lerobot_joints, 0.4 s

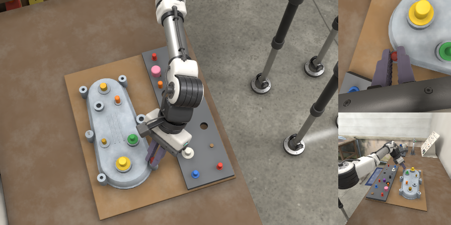R joints 22 90 -86 99 66 -74 -127, 806 290 68, 47 24 -85, 45 -89 0, 10. Torso joints 569. Base. Camera 885 649 1134, -14 -39 -91, -93 36 -1
{"j1.pos": 22.5, "j2.pos": 90.0, "j3.pos": -85.9, "j4.pos": 99.3, "j5.pos": 66.1, "j6.pos": -73.7, "j7.pos": -127.4, "grip.pos": 9, "t1.pos": 568.9, "forward.pos": 0.0, "left.pos": 0.0, "turn_left.pos": 0.0}

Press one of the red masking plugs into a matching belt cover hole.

{"j1.pos": 21.6, "j2.pos": 88.4, "j3.pos": -87.3, "j4.pos": 97.3, "j5.pos": 66.3, "j6.pos": -73.4, "j7.pos": -128.6, "grip.pos": 0, "t1.pos": 568.2, "forward.pos": 0.1, "left.pos": 0.0, "turn_left.pos": 0.0}
